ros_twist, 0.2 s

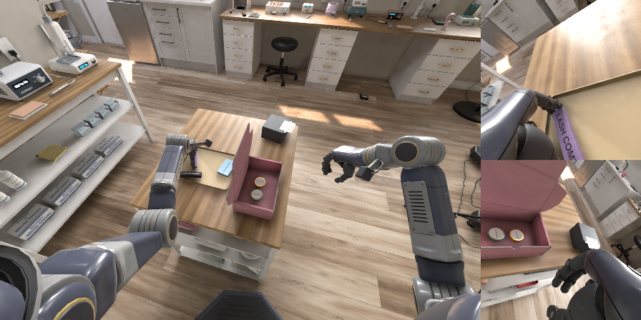R 492 -264 1004, 0 0 -100, 82 58 0, 24, tips 15 27 124, 24 66 126, 6 67 125, -10 40 66, -21 39 60. L 685 262 821, 0 0 -100, -98 -20 0, 95, tips 15 8 124, 24 -102 125, 7 -102 126, -10 -41 61, -21 -40 55. Base. Head 4 50. Camera 111 5 1510, 64 5 -77, 7 -100 0

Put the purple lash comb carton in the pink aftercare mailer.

right_twist: {linear: {x: 0.000, y: 0.000, z: 0.000}, angular: {x: 0.00, y: 0.00, z: 0.00}}
right_gripper: {position: 0.024}
right_thumb: {thumb_x: 0.000, thumb_y: 0.000, thumb_z: 0.000}
right_index: {index_x: 0.000, index_y: 0.000, index_z: 0.000}
right_middle: {middle_x: 0.000, middle_y: 0.000, middle_z: 0.000}
right_ring: {ring_x: 0.000, ring_y: 0.000, ring_z: 0.000}
right_little: {little_x: 0.000, little_y: 0.000, little_z: 0.000}
left_twist: {linear: {x: 0.000, y: 0.000, z: 0.000}, angular: {x: 0.00, y: 0.00, z: 0.00}}
left_gripper: {position: 0.080}
left_thumb: {thumb_x: 0.000, thumb_y: 0.000, thumb_z: 0.000}
left_index: {index_x: 0.000, index_y: 0.000, index_z: 0.000}
left_middle: {middle_x: 0.000, middle_y: 0.000, middle_z: 0.000}
left_ring: {ring_x: 0.000, ring_y: 0.000, ring_z: -0.014}
left_little: {little_x: -0.002, little_y: 0.001, little_z: -0.008}
cmd_vel: {linear: {x: 0.000, y: 0.000}, angular: {z: 0.00}}
head: {pan: 0.00, tilt: 0.00}
